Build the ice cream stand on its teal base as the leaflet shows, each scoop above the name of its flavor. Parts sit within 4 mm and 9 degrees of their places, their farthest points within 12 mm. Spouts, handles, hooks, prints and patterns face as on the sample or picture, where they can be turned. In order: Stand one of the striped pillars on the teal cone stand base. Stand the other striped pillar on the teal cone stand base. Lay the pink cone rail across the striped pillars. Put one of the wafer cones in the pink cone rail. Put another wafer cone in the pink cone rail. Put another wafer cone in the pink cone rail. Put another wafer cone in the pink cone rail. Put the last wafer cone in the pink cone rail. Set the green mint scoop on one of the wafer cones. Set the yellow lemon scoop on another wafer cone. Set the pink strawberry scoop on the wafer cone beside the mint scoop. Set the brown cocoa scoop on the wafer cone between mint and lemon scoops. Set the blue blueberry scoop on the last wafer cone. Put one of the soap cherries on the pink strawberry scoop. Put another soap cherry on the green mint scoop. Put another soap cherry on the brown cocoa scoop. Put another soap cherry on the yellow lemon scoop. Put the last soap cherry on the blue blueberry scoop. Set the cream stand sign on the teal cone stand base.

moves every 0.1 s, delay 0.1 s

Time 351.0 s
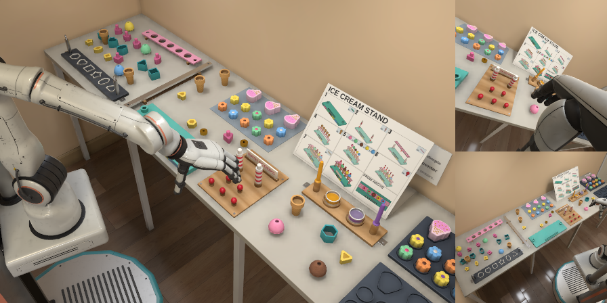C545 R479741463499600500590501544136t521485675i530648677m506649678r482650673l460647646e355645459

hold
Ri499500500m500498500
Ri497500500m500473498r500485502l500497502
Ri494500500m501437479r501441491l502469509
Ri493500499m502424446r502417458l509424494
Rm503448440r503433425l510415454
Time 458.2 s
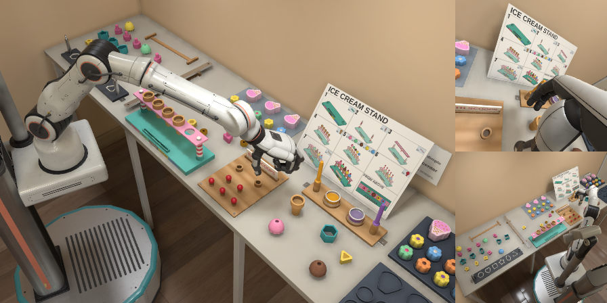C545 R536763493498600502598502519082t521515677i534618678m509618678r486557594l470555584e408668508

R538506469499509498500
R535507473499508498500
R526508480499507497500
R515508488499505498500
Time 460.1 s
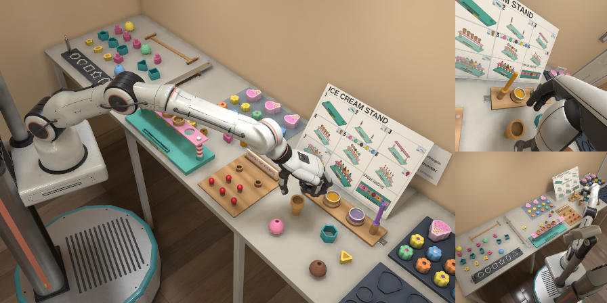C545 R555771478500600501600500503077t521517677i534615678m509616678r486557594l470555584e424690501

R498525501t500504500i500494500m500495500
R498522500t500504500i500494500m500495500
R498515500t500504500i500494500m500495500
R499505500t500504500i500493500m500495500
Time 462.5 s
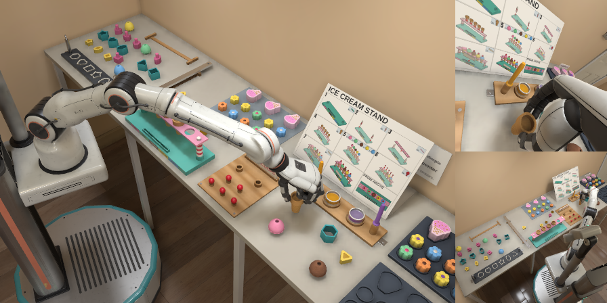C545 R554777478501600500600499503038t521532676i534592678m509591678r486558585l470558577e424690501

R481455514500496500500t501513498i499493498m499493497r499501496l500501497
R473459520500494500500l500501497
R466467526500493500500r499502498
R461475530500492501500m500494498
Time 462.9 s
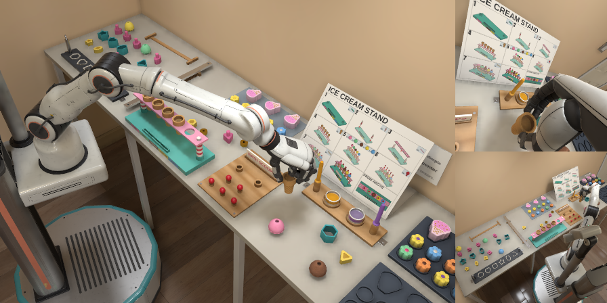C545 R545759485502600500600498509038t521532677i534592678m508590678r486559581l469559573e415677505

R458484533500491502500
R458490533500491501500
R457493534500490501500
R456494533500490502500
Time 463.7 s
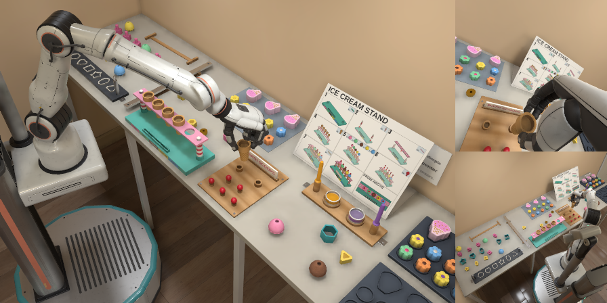C545 R508750513503600499593498536038t521532677i534592678m509590678r486560580l469559572e384652517

R457495534500491502500
R457494534500491502500
R456494534501490502500
R457495533501490501500
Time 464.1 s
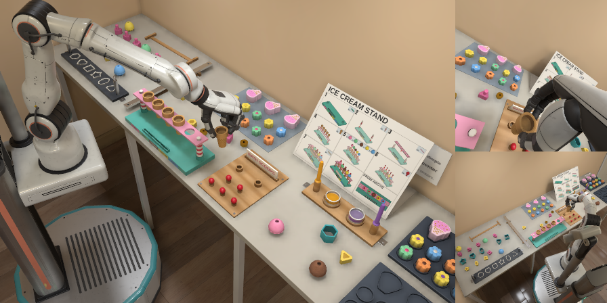C545 R489747528503600498588499548038t521532677i534592678m509590678r486560580l469559572e368647521

R458496533500490501500
R457498534500490502500
R459503532501491502500
R463508528501492501500
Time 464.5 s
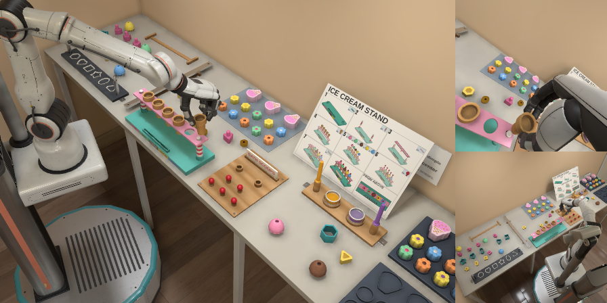C545 R471746542503600498580499560038t521532677i534592678m509590678r486560580l469559572e351645524

R474511520500494501500
R486513511
R495509504501499502500
R499503501
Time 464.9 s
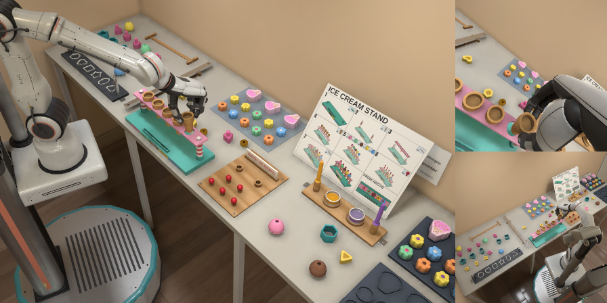C545 R461751549503600497575500566038t521532677i534592678m509590678r486560580l469559572e343645524

hold
hold
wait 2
R500500499
hold
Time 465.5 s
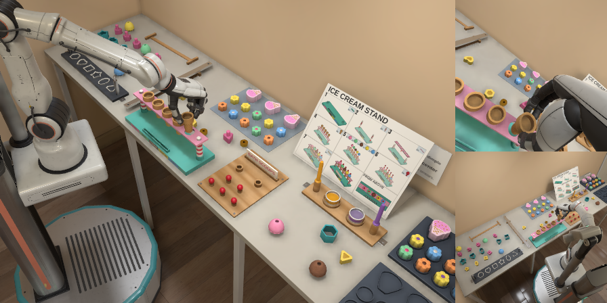C545 R461752549502600498575500566038t521532677i534592678m509590678r486560580l469559572e344645524

hold
hold
R502501501500500502500
R504505502500500504500
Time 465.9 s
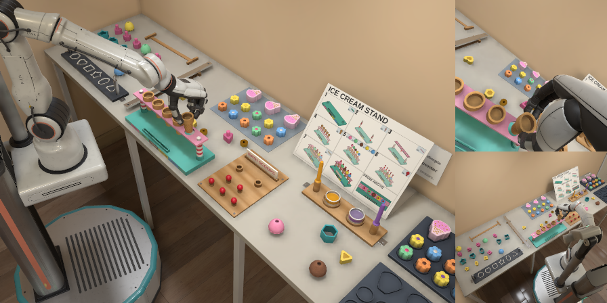C545 R461752549501600498575500566038t521532677i534592678m509590678r486560580l469559572e344645524

R504514501
R501522500500500501500
R499523500
R499521499t500513498i499492498m500495499r500501499
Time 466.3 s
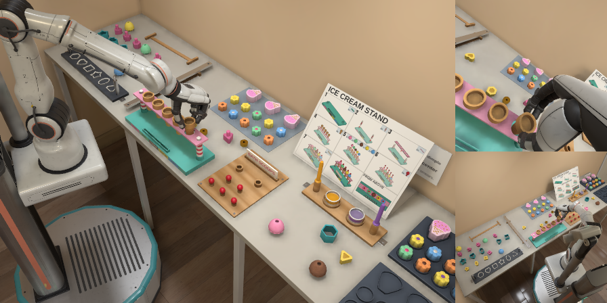C545 R462759550497600498575503566038t521532677i534592678m509590678r486560580l469559572e351645524

R499516499
R499510500
R500504500
hold
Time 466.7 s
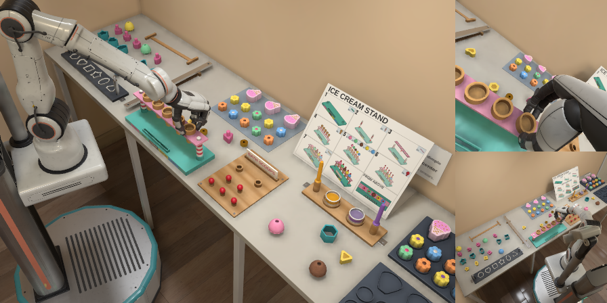C545 R462766550498600498575503566038t520532677i534591678m509591678r486561580l469559572e355645524

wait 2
Rt501506499i499496499m500497499
Rt501500500i500499500m500499500
Rt500499500i500501500m500501500
Rt500499500i500502500m500502500
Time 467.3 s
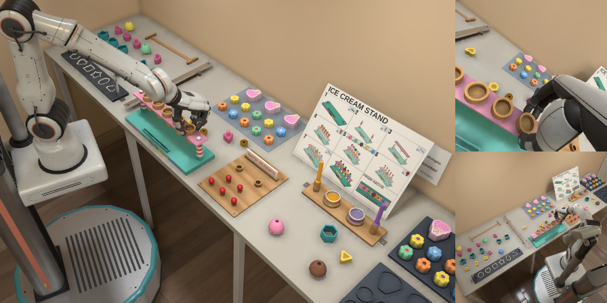C545 R462766550498600498575503566040t520530677i534592678m509591679r486561580l469559572e355645524

Rt500499500i500503500m500503500
Rt500498500i500503500m500503500
Rt500493500i500510500m500512500r500500504l500498504
R499499500t501489500i500515500m500516500r500498505
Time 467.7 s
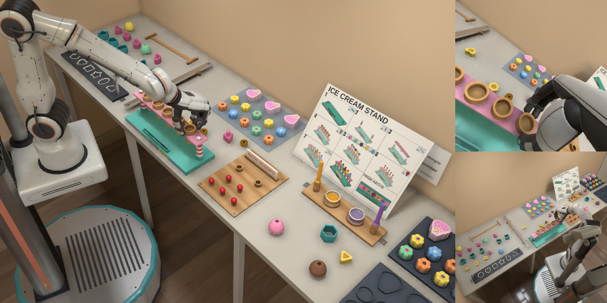C545 R462766550498600498575503566045t520529677i534596678m509595679r486561580l469559572e355645524

Rt501486500i500518500m500518500r500497510l501498508
Rt501487500i500515500m500515500l501498506
Rt500493500m500509499r500500505l500500504
Rt500499500r500500503l500500502
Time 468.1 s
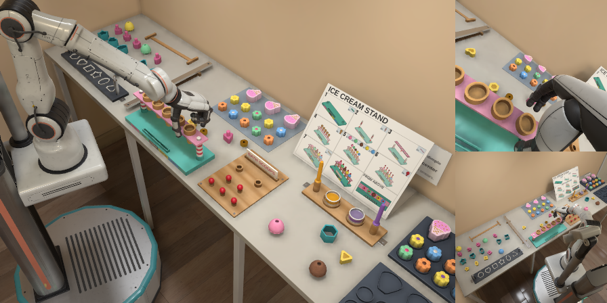C545 R462765550498600498575503566083t521513677i534617678m509617679r486558590l469556581e355645524

Rr500500503l501500502
Rl501500502
R500497499l501500502
R500492499l500499502
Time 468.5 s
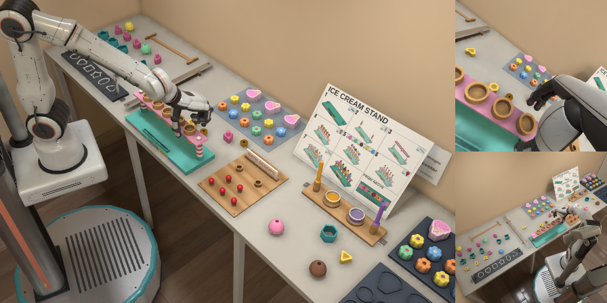C545 R462765550498600498575503566084t521513677i534619678m509619678r486558593l470556583e355645524

R499486500r500499501
R499481500
R500482500
R500485500
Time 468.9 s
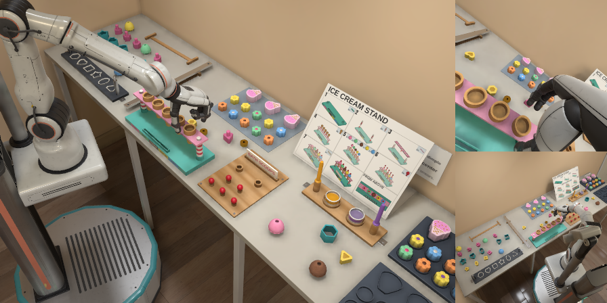C545 R462759550498600498575503566084t521513677i534619678m509619678r486557594l469555585e352645524

R500490500
hold
R499499499
hold
hold
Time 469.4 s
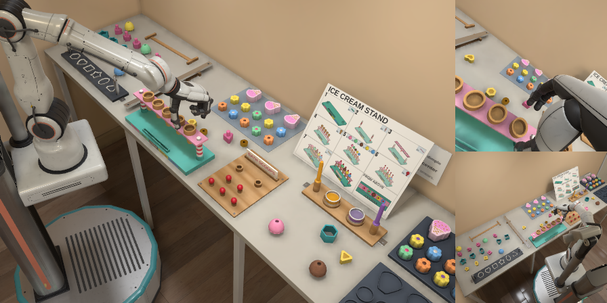C545 R462755550498600498575503566084t521513677i534619678m509619678r486557594l469555585e349645524

B499503500
R500500500 B497511500
B494523500
B490535500
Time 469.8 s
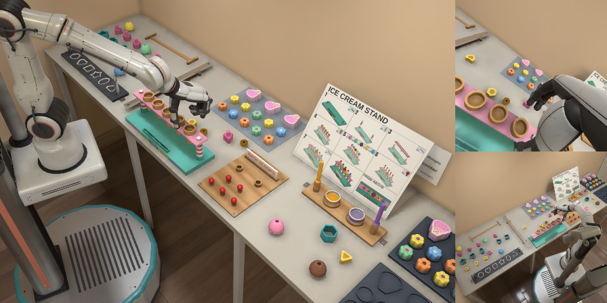C545 R461756551498600498575503566084t521513677i534619678m509619678r486557594l469555585e348645525

B488544500
B486552500
B485557500
R499499501500500500500 B483560500
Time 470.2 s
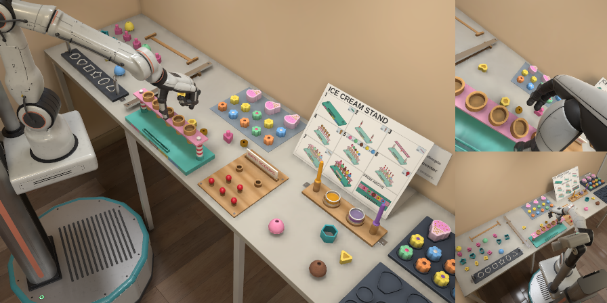C545 R446756568498600498575503566084t521513677i534619678m509619678r486557594l469555585e331645545

B483561500
B484559500
B486554500
B487547500
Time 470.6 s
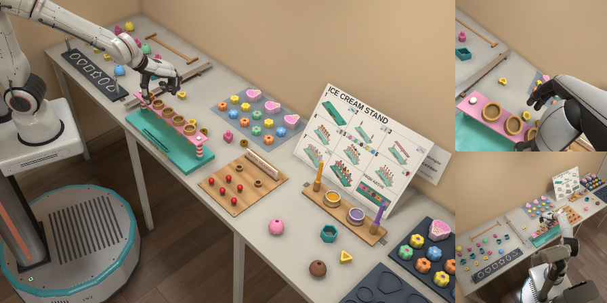C545 R430755587498600498575503566084t521513677i534619678m509619678r486557594l469555585e317645561

R500500498 B489539500
B492528500
B496516500
hold
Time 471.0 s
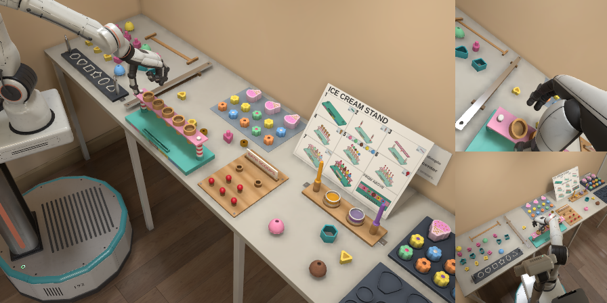C545 R417755601498600498575503566084t521513677i534619678m509619678r486557594l469555585e305645575

hold
hold
hold
hold
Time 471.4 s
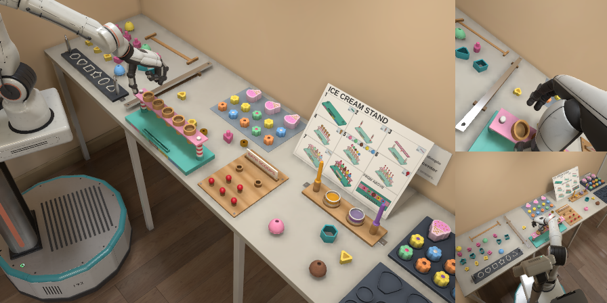C545 R417756601498600498575503566084t521513677i534619678m509619678r486557594l469555585e305645576

hold
R500500500
hold
hold
R498494506
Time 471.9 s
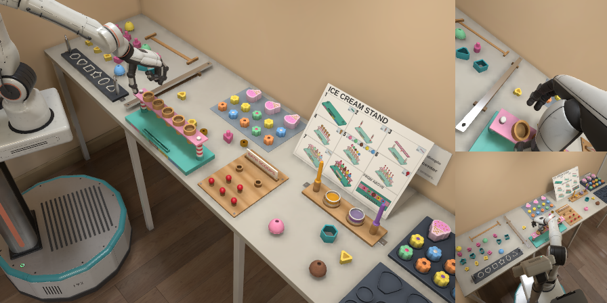C545 R417756601498600498575503566084t521513677i534619678m509619678r486557594l469555585e305645576

R497489515
R495491530
R492496543
R491501549
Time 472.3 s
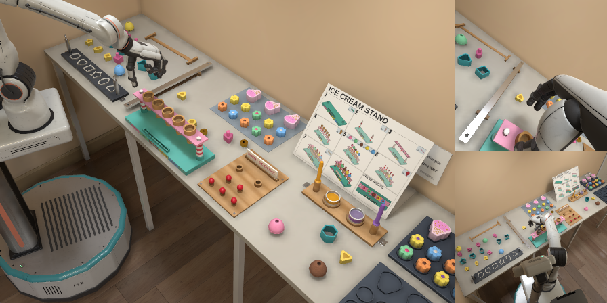C545 R415753611497600498575503566084t521513677i534619678m509619678r486557594l469555585e302645575

R491505552501500499500
R491507552
R490508552
R490508552
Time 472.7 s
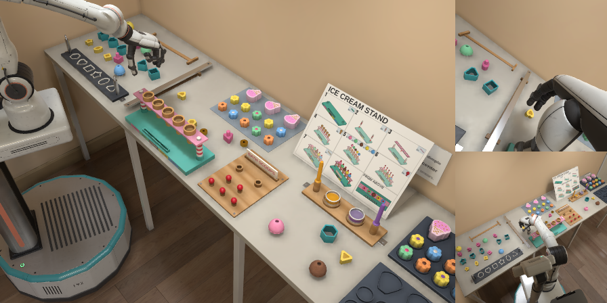C545 R411755634498600497575503566084t521513677i534619678m509619678r486557594l469555585e304645575

R490508552
R491508552502499499500
R491509552
R490509552502500499500
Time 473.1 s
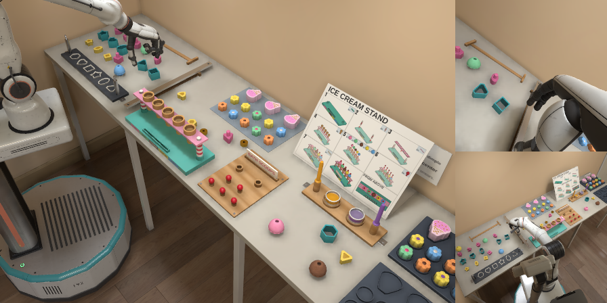C545 R407759656498600497575503566084t521513677i534619678m509619678r486557594l469555585e311645580

R490508552
R490508552
R491508551
R490509551
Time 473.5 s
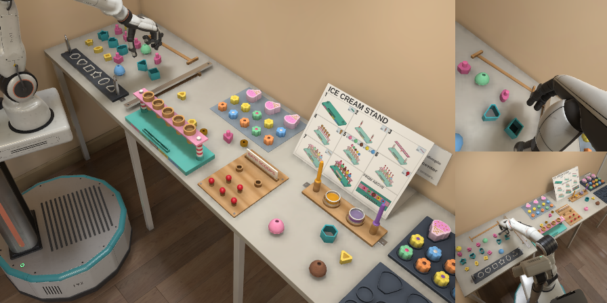C545 R403763679499600498575502566084t521513677i534619678m509619678r486557594l469555585e319647589

R490509551
R491509550502500499500
R491509551
R491510550
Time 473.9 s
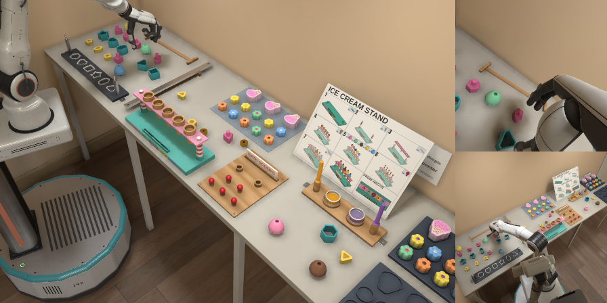C545 R399767702500600498575502566084t521513677i534619678m509619678r486557594l469555585e325651602

R492512549
R493516546
R493519540
R496518526502500499500
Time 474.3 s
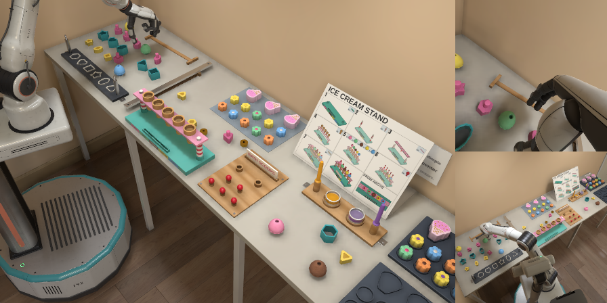C545 R395774724500600498575502566084t521513677i534619678m509619678r486557594l469555585e329659618

R499515512
R500509503
hold
hold
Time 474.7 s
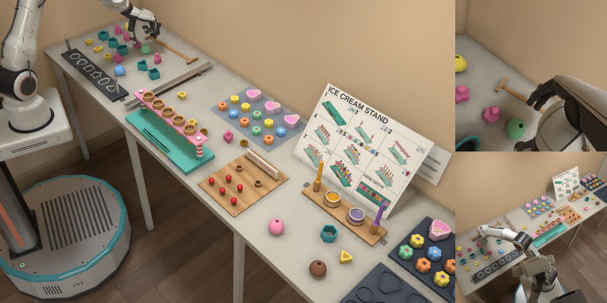C545 R394779730500600499575500566084t521513677i534619678m509619678r486557594l469555585e330664624

hold
R500499499
R500499499
hold
R500498498
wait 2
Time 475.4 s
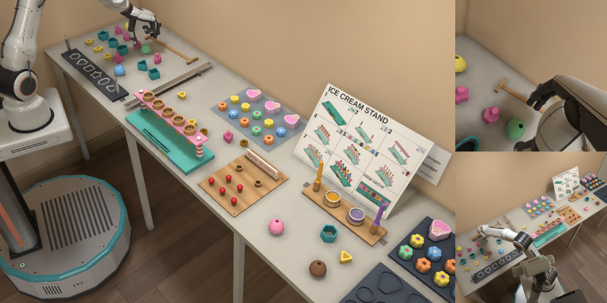C545 R394779730500600500575500566084t521513677i534619678m509619678r486557594l469555585e330664624

hold
R500506498t500504500i499495500m500495500
R499513498
R499519498t500504500i500495500m500495500
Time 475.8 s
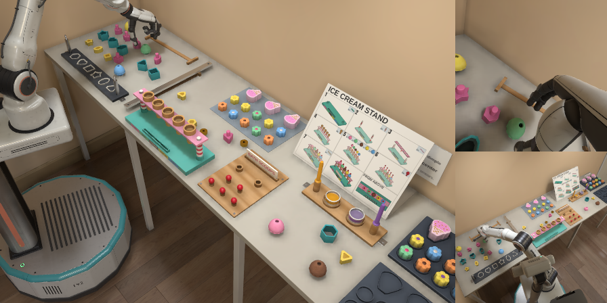C545 R394781729500600500575500566080t521515677i534616678m509616678r486557594l469555585e331664625

R499521499501499500500t500504500i500495500m500495500
R499522498i500495500m500495500
R499519498t500504500i500495500m500495500
R499513499t500504500i500495500m500495500
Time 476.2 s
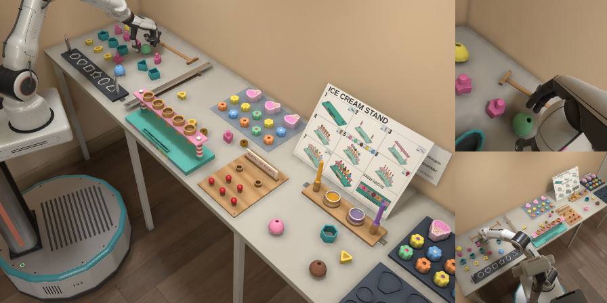C545 R394791729500600500574500567069t521519677i533610678m509610678r486557594l469555585e333667628

R500509499t500504500i500494500m500495500
R500503499500500500500t500505500i500494500m500495500
R500500499t500505500i500494500m500495500
Rt500505500i500494500m500495500
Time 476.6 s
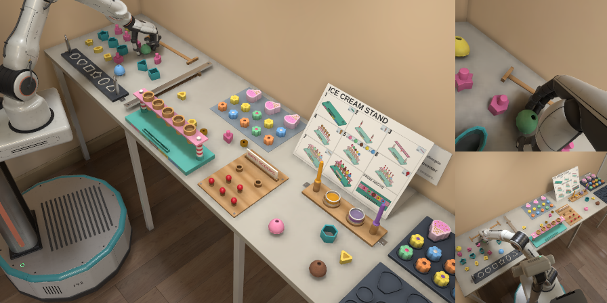C545 R394795729500600500575500567056t521525677i534602678m509603678r486557594l469555585e334669629

Rt500505500i500494500m500495500
Rt500506500i500494500m500495500
Rt500501499i500499499m500495500
Ri500500499m500495500
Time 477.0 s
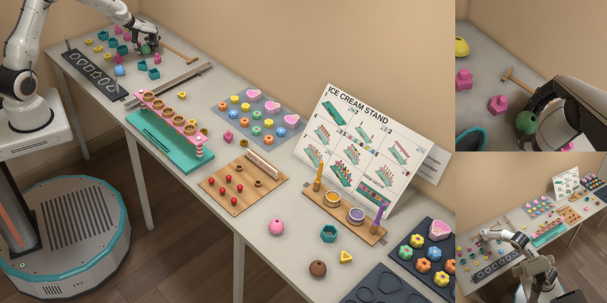C545 R394795729500600500575500567046t521529677i534597679m509597678r486557594l469555585e334669630

Rm500495500
Rt500504500i500499500m501500500
Rt501509499i499497500m500499499r500501498l501501498
Rt501514498i499495499m500497498r500500496l501501496
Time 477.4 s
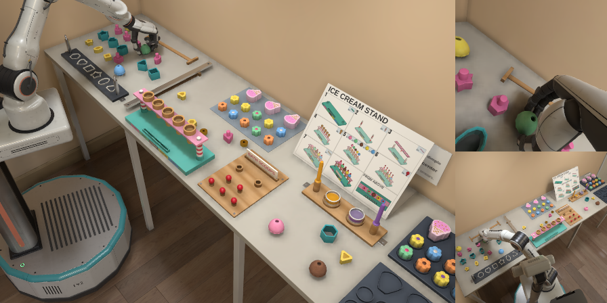C545 R394795729500600500575500567046t521529677i534597678m509594678r486557594l469555585e334669630

Rt501514498i499493499m500494498r500500496
Rr500500496l501501496
Ri499492498m500494498r500500496l501501496
R499497499r500500496
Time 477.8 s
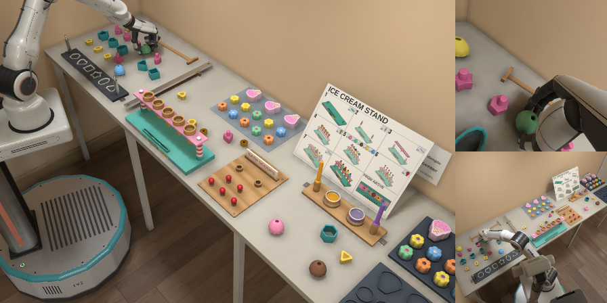C545 R394795729500600500575500567044t521531677i534597678m509594678r486557589l470557580e334669630

R499489498r500501496l500501497
R500478497i499493499r500501496l500501497
R503465489
R505458479r499501496l500501497
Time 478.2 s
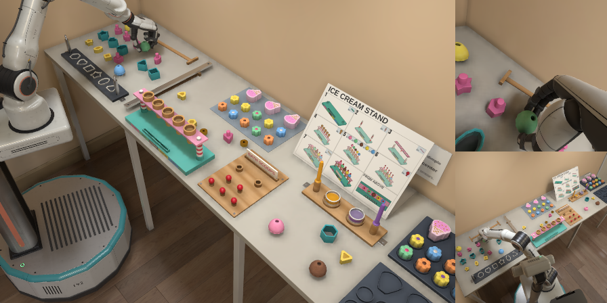C545 R394788729500600500575500567044t521530677i534597678m509594678r486558584l470558576e333667628

R507460467
R509467458
R511475451r500502498l500501499
R512482449
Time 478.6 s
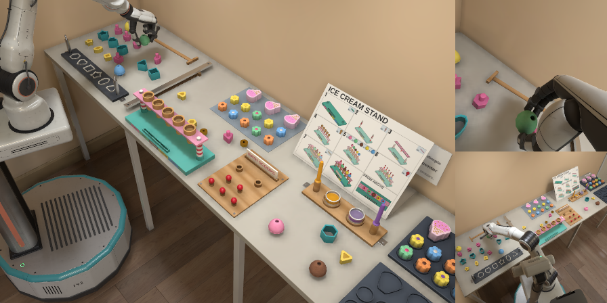C545 R398773714500600501575499567044t521530677i534597678m509594678r486559581l469559573e329657614

R512487447
R512490445
R512491445
R513491445
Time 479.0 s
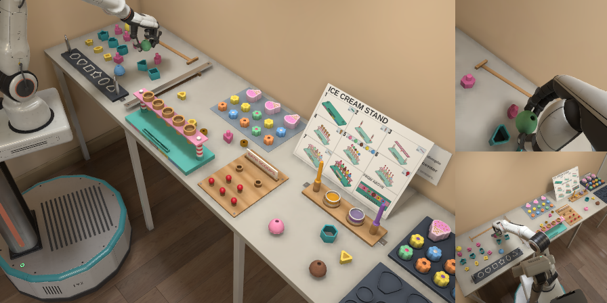C545 R403767691500600501574499567044t521530677i534597678m509594678r486560579l469560572e325650599

R513490445
R513491446
R513491444
R513491445
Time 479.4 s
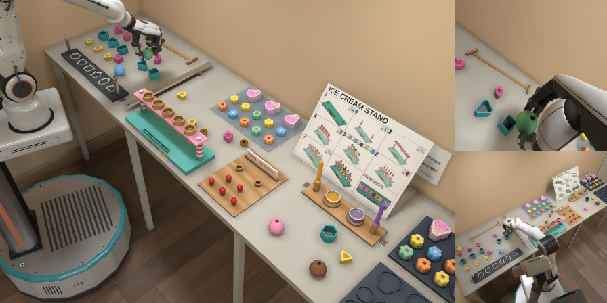C545 R409763668500600501574499567044t521530677i534597678m509594678r486560579l469560572e319647587

R513490445
R512491445
R512492445499501501500
R513492445
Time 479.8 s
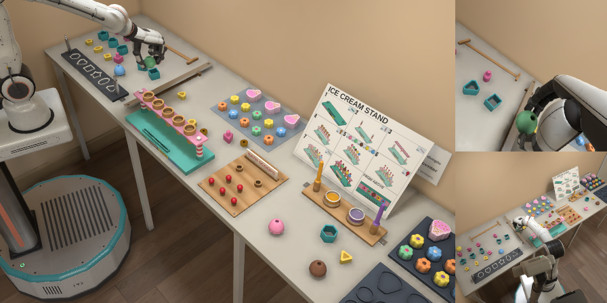C545 R415759644500600502574499567044t521530677i534597678m509594678r486560579l469560572e313645580

R513492446
R512491445499500500500
R512492446
R512492446
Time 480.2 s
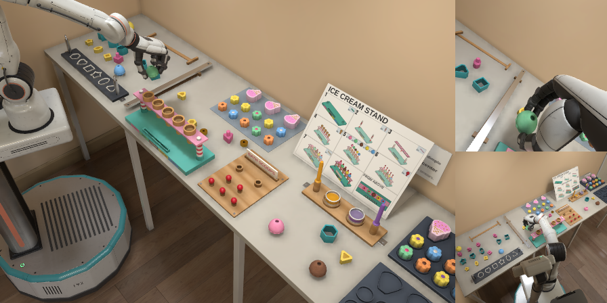C545 R420755621500600503575498566044t521530677i534597678m509594678r486560579l469560572e309645577

R513493445
R513495445499500501500
R511500448
R511504451
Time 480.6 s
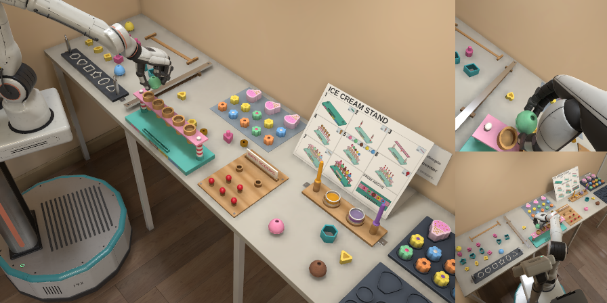C545 R426753598500600503575498567044t521530677i534597678m509594678r486560579l469560572e311645575

R508510465
R504513481
R501509493
hold
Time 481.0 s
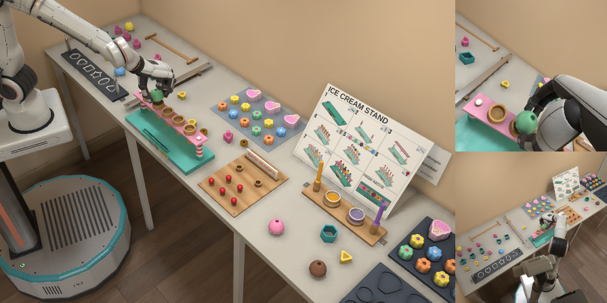C545 R429757586499600503575499567044t521530677i534597678m509594678r486560579l469560572e318646573

R499500499
hold
hold
R499504501500500501500
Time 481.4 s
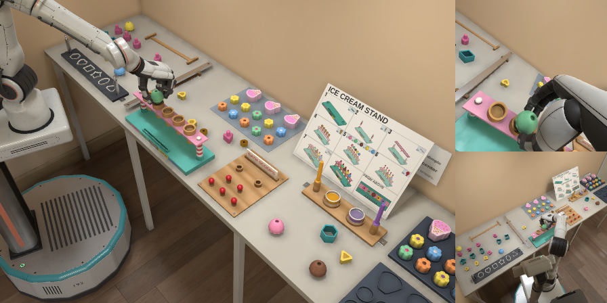C545 R429757585499600502575499566044t521530677i534597678m509594678r486560579l469560572e318646573

R499508502501500501500
R499509502
R499508500
R499507500
